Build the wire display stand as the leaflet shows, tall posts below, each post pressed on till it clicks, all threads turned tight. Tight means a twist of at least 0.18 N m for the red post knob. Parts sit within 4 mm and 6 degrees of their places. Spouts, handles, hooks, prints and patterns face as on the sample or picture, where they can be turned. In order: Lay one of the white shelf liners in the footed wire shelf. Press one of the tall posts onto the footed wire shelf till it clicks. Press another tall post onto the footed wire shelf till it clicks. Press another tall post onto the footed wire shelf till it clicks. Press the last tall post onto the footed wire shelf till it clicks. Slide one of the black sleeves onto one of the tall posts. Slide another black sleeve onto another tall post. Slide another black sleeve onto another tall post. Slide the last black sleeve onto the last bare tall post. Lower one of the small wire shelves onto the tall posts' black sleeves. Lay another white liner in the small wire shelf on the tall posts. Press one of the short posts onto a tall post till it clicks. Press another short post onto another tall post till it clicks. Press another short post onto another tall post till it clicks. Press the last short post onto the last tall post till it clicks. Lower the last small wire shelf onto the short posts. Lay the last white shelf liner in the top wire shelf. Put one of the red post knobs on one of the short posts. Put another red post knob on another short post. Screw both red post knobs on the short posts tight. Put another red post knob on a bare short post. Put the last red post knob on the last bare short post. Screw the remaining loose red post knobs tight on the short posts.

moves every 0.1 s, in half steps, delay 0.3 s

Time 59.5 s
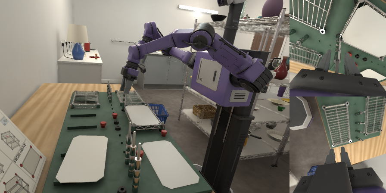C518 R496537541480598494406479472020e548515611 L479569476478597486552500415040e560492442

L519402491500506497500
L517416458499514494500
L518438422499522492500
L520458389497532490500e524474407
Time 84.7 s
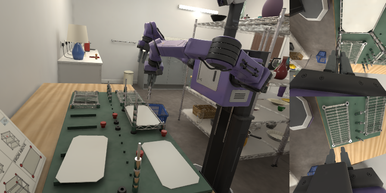C518 R496537541480598494406479472020e548515611 L513559488496591541401500490016e565504397

L501508498
L501516498
L501524498503500500500
L500526500
L500526500
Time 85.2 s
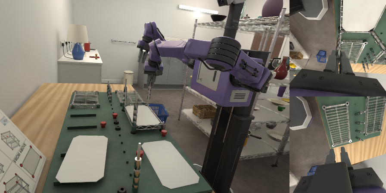C518 R497537541480598494406479472020e548515611 L513559488496591541401500490016e565504397

L500522500
L500518500
L500514500
hold
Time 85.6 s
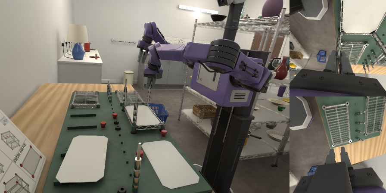C518 R497537541480598494406479472020e548515611 L513563488496590543401500490016e564506396

hold
hold
L500504500
L498498499
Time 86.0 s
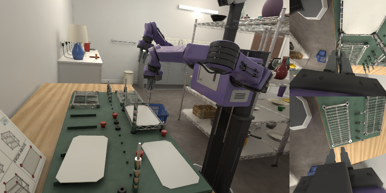C518 R497537541480598494406479472020e548515611 L513564488495590543401500490016e564507396

L497498498498500499500
L494502498497500498500e495502507
L496506499e494506505
L497510500e495508504
L500512500e497508500
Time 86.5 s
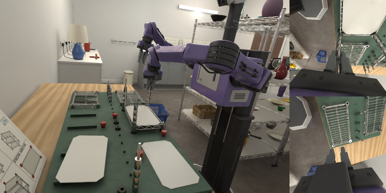C518 R496537541480598494406479472020e548515611 L513565488496590542401500490016e564507396

L501512498
L501508498
hold
hold
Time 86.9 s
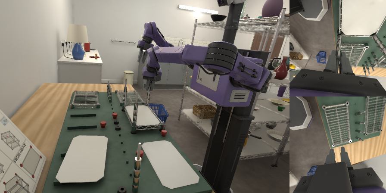C518 R497537541480598494406479472020e548515611 L513566488497591542401501490016e563508397

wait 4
L501500498
hold
hold
L501506498
L501514498
L501520498
L501528498
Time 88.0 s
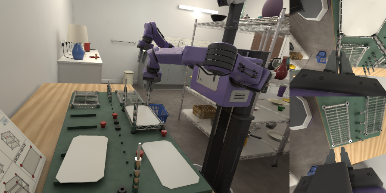C518 R496537541480598494406479472020e548515611 L513567488496591542401501490016e563508397

L500536497
L498542499497500498500
hold
L501538496
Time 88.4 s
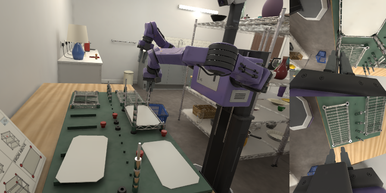C518 R497537541480598494406479472020e548515611 L513567488495590542401500490016e563508396

hold
hold
L501520496
L501510496
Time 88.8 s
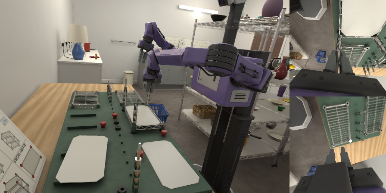C518 R497537541480598494406479472020e548515611 L513569488495590543401500490016e563509396

L501508496
hold
hold
hold
L501502496
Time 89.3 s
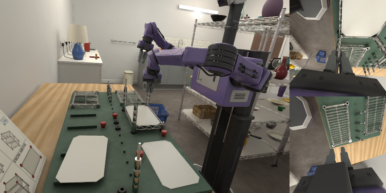C518 R497537542480598494406479472020e548515611 L513569488496590543401500490016e563509396

L501498496
L502496497
hold
hold
hold
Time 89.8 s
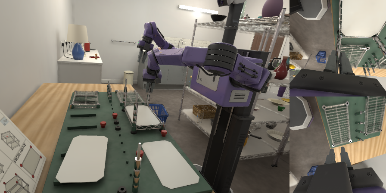C518 R496537541480598494406479472020e548515611 L513569488496591542401500490016e563508396

L500498497
hold
L500498497497500500524
L500500497
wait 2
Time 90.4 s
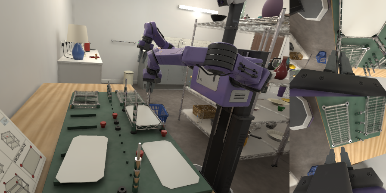C518 R496537541480598494406479472020e548515611 L513568488497591542401501490016e563508397

L501494498e501504496
L502480494
L502458487
L502430480
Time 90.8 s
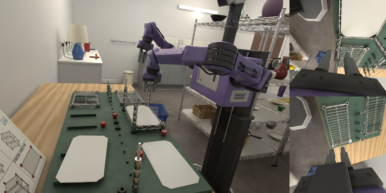C518 R497537541480598494406479472020e548515611 L513568487496591541401500490040e563508397

L504410473
L504398471e528464485
L503404458498498499500
L499414438495498497500
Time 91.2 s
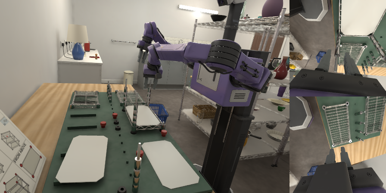C518 R496537541480598494406479472020e548515611 L513561485496591541401500490040e565506396

L496432412491498496500
L493450388488498496500
L491468371483496496500e540492460
L489482360482496495500e538500460
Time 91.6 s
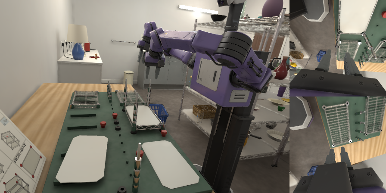C518 R497537541480598494406479472020e548515611 L513545477496592540401501489040e570500393

L488490357480496493500e535502464
L488496354479496495500e535500468
L488500354477494494500e531500473
L488506354477494494500e529502476
